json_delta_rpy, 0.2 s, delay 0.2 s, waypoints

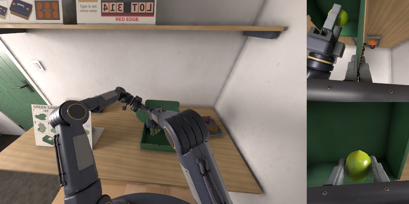R 519 45 937, 21 0 -98, -1 100 0, 45. L 581 104 1071, 0 -82 -57, 100 0 0, 3. Base. Camera 53 17 1556, 79 7 -61, 10 -100 1

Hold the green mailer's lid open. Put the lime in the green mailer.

{"right": {"position": {"x": 9.4, "y": 9.1, "z": -33.4}, "rotation": {"roll": 0.2, "pitch": -0.3, "yaw": -0.3}, "grip": 0.38}, "left": {"position": {"x": 0.0, "y": -0.1, "z": 0.2}, "rotation": {"roll": 0.3, "pitch": -0.1, "yaw": -0.2}, "grip": 0.04}, "base": {"forward": 0.0, "left": -0.2, "turn_left": 0.1}}
